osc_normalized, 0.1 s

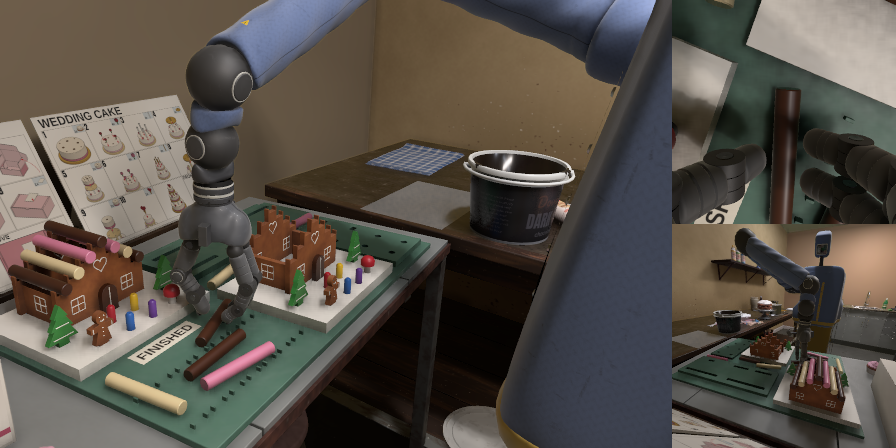R 657 87 45, 1 1 -100, -88 -48 -1, 25, tips 0 -24 176, 15 23 178, -15 23 178. Camera 13 620 503, 57 -74 -36, -78 -62 4

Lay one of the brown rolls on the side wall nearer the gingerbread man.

[0.003, 0.002, -0.012, 0.000, 0.000, 0.000, 0.78, 0.000, 0.000, 0.000, 0.000, -0.006, 0.000, 0.000, 0.000, 0.000]
